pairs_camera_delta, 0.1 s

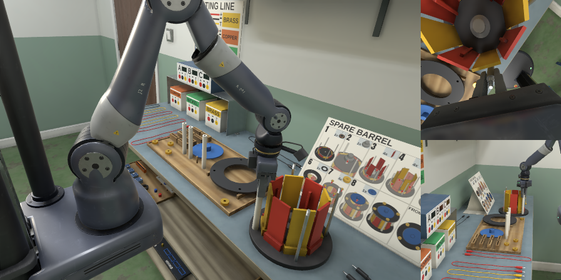R 141 140 736, -4 89 45, -12 44 -89, 16. Base. Camera 605, 4 -89 -45

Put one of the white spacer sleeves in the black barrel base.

position x=+0 y=+1 z=+0 rotation rx=+0.0 ry=-0.1 rz=+0.1 grip=+15 | base forward=+0 left=+0 turn_left=+0.0
